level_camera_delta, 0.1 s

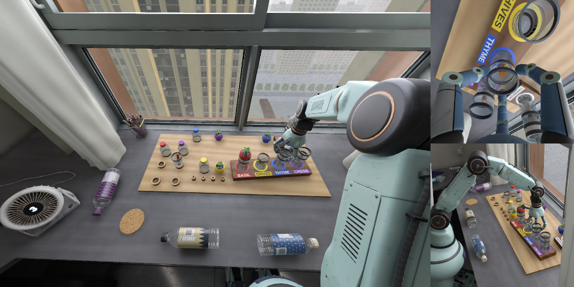R 342 555 434, 0 100 0, -8 0 100, 54, tips 0 -35 147, 31 17 146, -31 18 146. Base. Camera 691, 0 74 67, 100 0 0

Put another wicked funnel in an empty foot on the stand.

R500496500500500500511t500493500i506504500m493503500 B500500500
